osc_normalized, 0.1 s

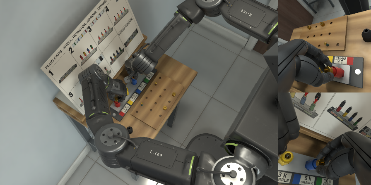R 532 -30 83, -18 8 -98, 91 -37 -19, 8, tips 11 28 104, 21 49 106, 5 50 105, -8 35 51, -18 34 46. L 531 90 82, 13 12 -98, 72 67 18, 9, tips 13 -28 105, 20 -50 106, 5 -50 105, -8 -34 52, -18 -34 47. Base. Camera 187 399 1189, 24 -32 -92, -83 -56 -2

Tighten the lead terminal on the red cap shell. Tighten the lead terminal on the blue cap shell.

[0.000, 0.000, 0.000, 0.004, 0.000, 0.224, 0.86, -0.009, -0.019, 0.003, 0.004, 0.016, 0.004, 0.000, 0.006, 0.000, 0.000, 0.000, 0.000, 0.000, 0.000, 0.000, -0.001, 0.003, 0.000, 0.003, -0.001, 0.229, 0.85, 0.000, 0.019, 0.003, 0.003, -0.016, 0.003, 0.000, -0.012, 0.002, 0.000, 0.000, 0.006, 0.000, 0.000, 0.000, 0.000, 0.000, 0.000]
